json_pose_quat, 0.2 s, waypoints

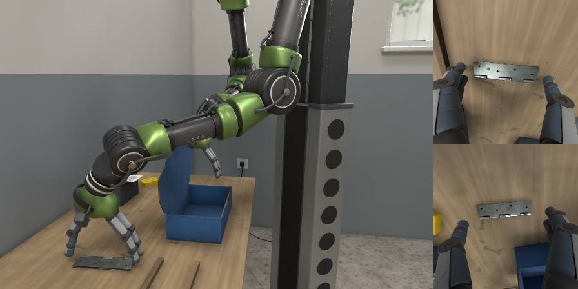R 232 -148 63, 1 4 -100, -80 60 1, 126, tips 0 -75 146, 12 74 147, -12 74 147. L 556 217 33, -3 -3 -100, 90 -43 -1, 126, tips 0 75 145, 12 -74 147, -12 -74 147. Base. Camera 537 850 396, -34 -91 -22, -94 35 0
{"right": {"position": [0.232, -0.148, 0.063], "rotation": [0.012, -0.448, 0.894, 0.014], "gripper": 0.126, "thumb": [0.000, -0.075, 0.146], "index": [0.012, 0.074, 0.147], "middle": [-0.012, 0.074, 0.147]}, "left": {"position": [0.556, 0.217, 0.033], "rotation": [0.005, 0.847, 0.532, -0.020], "gripper": 0.126, "thumb": [0.000, 0.075, 0.145], "index": [0.012, -0.074, 0.147], "middle": [-0.012, -0.074, 0.147]}, "base": [0.000, 0.000, 0.000]}

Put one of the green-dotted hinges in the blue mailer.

{"left": {"position": [0.557, 0.216, 0.015], "rotation": [0.006, 0.846, 0.533, -0.018]}}
